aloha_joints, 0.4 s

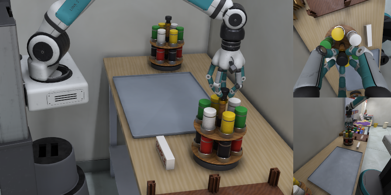R joints 29 31 85 0 64 -129, 583 -286 273, 0 0 -100, -19 98 0, 42, tips 0 -29 147, 27 -9 147, 17 23 147, -17 24 146, -27 -8 147. Torso joints 719. Base. Camera -131 -1327 873, 34 82 -46, 93 -37 3
[0.501, 0.538, 1.491, 0.000, 1.112, -2.258, 0.26, 0.000, -0.029, 0.147, 0.027, -0.009, 0.147, 0.017, 0.023, 0.147, -0.017, 0.024, 0.146, -0.027, -0.008, 0.147, 0.719, 0.000, 0.000, 0.000]

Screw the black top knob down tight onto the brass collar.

[0.499, 0.535, 1.496, -0.004, 1.107, -2.903, 0.19, 0.000, -0.022, 0.147, 0.020, -0.006, 0.147, 0.013, 0.018, 0.147, -0.014, 0.018, 0.147, -0.020, -0.006, 0.147, 0.719, 0.000, 0.000, 0.000]
